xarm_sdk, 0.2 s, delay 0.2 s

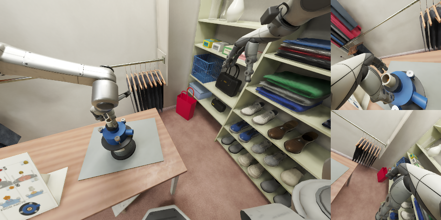R 500 -324 527, 0 0 -100, 100 0 0, 104, tips 9 -10 133, 25 112 135, 7 113 135, -11 113 131. L 537 213 286, 1 0 -100, -64 -77 0, 70, tips 12 -8 134, 25 -94 135, 7 -94 135, -11 -43 71. Base. Camera 139 -12 699, 73 -10 -68, -13 -99 0
right.set_servo_cartesian([499.6, -324.1, 526.9, -179.8, -0.1, 90.0])
right.set_gripper_position(850)
right.move_thumb(8.8, -10.0, 133.1)
right.move_index(24.9, 112.2, 134.9)
right.move_middle(6.5, 112.7, 135.3)
right.move_ring(-11.4, 113.1, 131.3)
left.set_servo_cartesian([537.4, 212.6, 286.1, -179.8, -0.2, -39.8])
left.set_gripper_position(572)
left.move_thumb(11.6, -8.0, 133.8)
left.move_index(25.5, -94.3, 135.5)
left.move_middle(6.7, -93.8, 135.2)
left.move_ring(-10.6, -43.4, 71.0)
base.move(0.0, 0.0, 0.0)

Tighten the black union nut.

right.set_servo_cartesian([498.9, -323.9, 527.2, -179.8, -0.1, 90.0])
left.set_servo_cartesian([489.0, 193.7, 346.8, -179.8, -0.2, -39.8])
left.set_gripper_position(565)
left.move_thumb(11.5, -8.5, 133.8)
left.move_index(25.4, -94.0, 135.5)
left.move_middle(6.7, -94.1, 135.5)
left.move_ring(-10.6, -43.4, 71.2)
